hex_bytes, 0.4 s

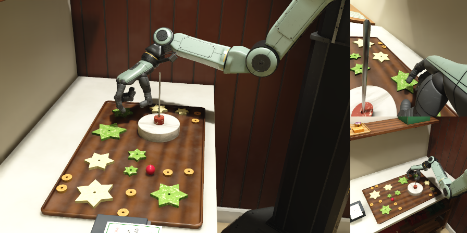R -123 550 1073, 2 96 -29, -91 -11 -41, 30, tips 22 23 129, 27 92 146, 8 52 89, -13 48 80. Base. Camera 624, 2 47 88, 100 -4 0

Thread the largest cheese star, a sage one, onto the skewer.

7A6A3398F7DB8435FAB6680080080080083680D800800800800800800800800800
